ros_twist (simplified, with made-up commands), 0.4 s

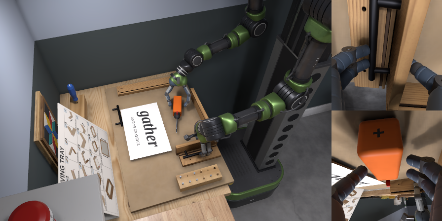R 445 -66 909, 22 61 -77, -94 33 0, 58, tips 0 -38 146, 12 37 147, -12 37 147. L 424 201 900, 1 1 -100, 2 -100 -1, 45, tips 0 30 145, 12 -32 145, -12 -32 146. Base. Camera 734 798 1951, -16 -62 -77, -96 28 -3

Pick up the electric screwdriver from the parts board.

right_twist: {linear: {x: 0.001, y: 0.002, z: -0.005}, angular: {x: -0.20, y: 0.09, z: 0.00}}
right_gripper: {position: 0.057}
right_thumb: {thumb_x: 0.000, thumb_y: 0.000, thumb_z: 0.000}
right_index: {index_x: 0.000, index_y: 0.000, index_z: 0.000}
right_middle: {middle_x: 0.000, middle_y: 0.000, middle_z: 0.000}
left_twist: {linear: {x: 0.000, y: 0.000, z: 0.000}, angular: {x: 0.00, y: 0.00, z: 0.00}}
left_gripper: {position: 0.030}
left_thumb: {thumb_x: 0.000, thumb_y: 0.000, thumb_z: 0.000}
left_index: {index_x: 0.000, index_y: 0.000, index_z: 0.000}
left_middle: {middle_x: 0.000, middle_y: 0.000, middle_z: 0.000}
cmd_vel: {linear: {x: 0.000, y: 0.000}, angular: {z: 0.000}}
